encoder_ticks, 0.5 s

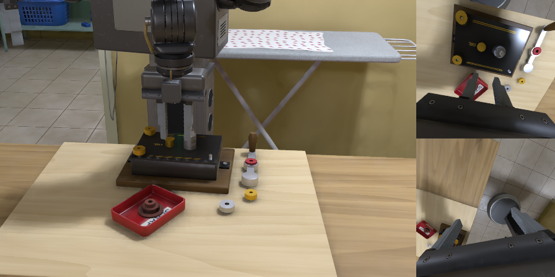R joints 144 23 -126 114 -59 40 -136, 457 -192 1137, 1 1 -100, -73 -68 -1, 110. L joints 118 20 -124 91 -66 26 -14, 573 208 1006, 0 0 -100, -14 99 0, 33. Torso joints 710. Base. Camera 1326 458 1390, -87 -22 -45, -25 97 1
3691,2309,613,3350,1379,2502,497,110,3395,2280,642,3083,1292,2346,1890,33,710,0,0,2048

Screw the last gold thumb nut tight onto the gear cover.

3692,2308,613,3350,1378,2502,497,110,3340,2421,671,3043,1218,2281,2439,33,709,0,0,2048
